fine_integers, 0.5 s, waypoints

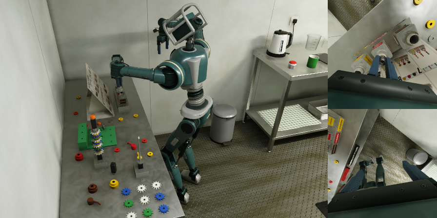R 345 -233 353, 0 0 -100, 0 -100 0, 110. L 529 106 160, 0 0 -100, 4 100 0, 18. Base. Camera -648 1525 1157, 41 -72 -56, -87 -49 0
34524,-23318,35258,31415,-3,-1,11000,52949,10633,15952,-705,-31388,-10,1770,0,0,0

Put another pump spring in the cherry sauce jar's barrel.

34518,-23319,35260,31416,-2,0,11000,52944,10624,15925,-702,-31403,-12,3070,-1,1,0
